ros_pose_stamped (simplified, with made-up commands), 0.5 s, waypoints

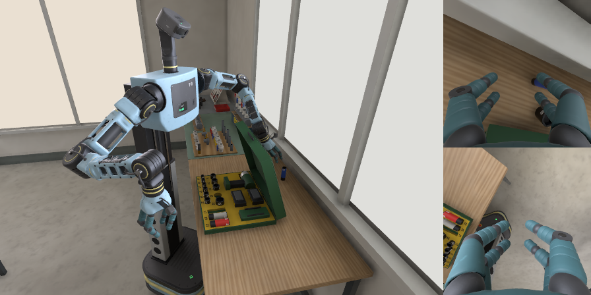R 302 -477 266, 0 0 -100, -34 -94 0, 24, tips 18 -20 131, 19 21 131, -19 20 131, -19 -20 131. L 465 377 106, 42 19 -88, 79 -56 26, 61, tips 19 38 131, 19 -39 131, -19 -38 131, -19 39 131. Base. Camera 708 -894 812, -38 81 -45, 91 42 -1
right_pose: {position: {x: 0.3016, y: -0.4766, z: 0.2659}, orientation: {x: -0.985, y: 0.174, z: 0.000, w: 0.001}}
right_gripper: {position: 0.0244}
right_thumb: {thumb_x: 0.0183, thumb_y: -0.0198, thumb_z: 0.1309}
right_index: {index_x: 0.0186, index_y: 0.0208, index_z: 0.1315}
right_middle: {middle_x: -0.0186, middle_y: 0.0200, middle_z: 0.1309}
right_ring: {ring_x: -0.0186, ring_y: -0.0197, ring_z: 0.1311}
left_pose: {position: {x: 0.4650, y: 0.3766, z: 0.1060}, orientation: {x: 0.851, y: 0.467, z: 0.239, w: 0.019}}
left_gripper: {position: 0.0606}
left_thumb: {thumb_x: 0.0189, thumb_y: 0.0383, thumb_z: 0.1312}
left_index: {index_x: 0.0186, index_y: -0.0386, index_z: 0.1310}
left_middle: {middle_x: -0.0186, middle_y: -0.0383, middle_z: 0.1311}
left_ring: {ring_x: -0.0186, ring_y: 0.0388, ring_z: 0.1307}
base: {forward: 0.0000, left: 0.0000, turn_left: 0.000}

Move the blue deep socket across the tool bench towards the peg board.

right_pose: {position: {x: 0.3017, y: -0.4768, z: 0.2658}, orientation: {x: -0.985, y: 0.174, z: 0.000, w: 0.001}}
right_gripper: {position: 0.0242}
right_index: {index_x: 0.0186, index_y: 0.0209, index_z: 0.1314}
right_middle: {middle_x: -0.0186, middle_y: 0.0197, middle_z: 0.1311}
right_ring: {ring_x: -0.0186, ring_y: -0.0198, ring_z: 0.1312}
left_pose: {position: {x: 0.5136, y: 0.3169, z: 0.1155}, orientation: {x: 0.957, y: 0.179, z: 0.223, w: -0.038}}
left_gripper: {position: 0.0611}
left_thumb: {thumb_x: 0.0189, thumb_y: 0.0384, thumb_z: 0.1312}
left_index: {index_x: 0.0186, index_y: -0.0384, index_z: 0.1309}
left_middle: {middle_x: -0.0186, middle_y: -0.0385, middle_z: 0.1312}
left_ring: {ring_x: -0.0186, ring_y: 0.0390, ring_z: 0.1307}
base: {forward: 0.0000, left: 0.0001, turn_left: 0.000}
